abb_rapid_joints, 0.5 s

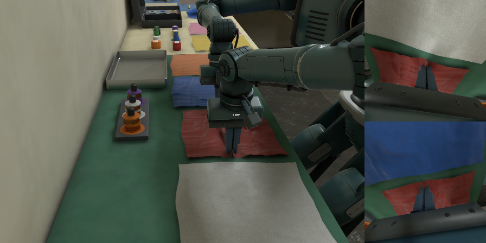R joints 78 23 -90 116 -103 80 3, 340 5 15, 0 17 -98, -100 0 0, 2. L joints 99 63 -114 129 -92 67 -26, 342 207 15, -1 -17 -99, 100 0 -1, 2. Torso joints 267. Base. Camera 476 939 449, -3 -89 -45, -100 4 -1
T_ROB_R: MoveAbsJ [77.9,23.1,-90.2,116.3,-102.8,80.4,3.0], vmax, fine, tool0;
T_ROB_R: g_MoveTo 1.9;
T_ROB_L: MoveAbsJ [98.9,63.3,-113.7,128.7,-92.0,66.7,-25.8], vmax, fine, tool0;
T_ROB_L: g_MoveTo 1.8;
Set_torso [267.5];
Set_base [0.0,0.0,0.0];

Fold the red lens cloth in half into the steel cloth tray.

T_ROB_R: MoveAbsJ [77.8,23.1,-90.4,116.2,-102.9,80.3,2.9], vmax, fine, tool0;
T_ROB_R: g_MoveTo 0.1;
T_ROB_L: MoveAbsJ [98.9,65.0,-113.8,131.7,-94.4,66.5,-24.0], vmax, fine, tool0;
T_ROB_L: g_MoveTo 21.8;
Set_base [-0.2,0.1,0.0];
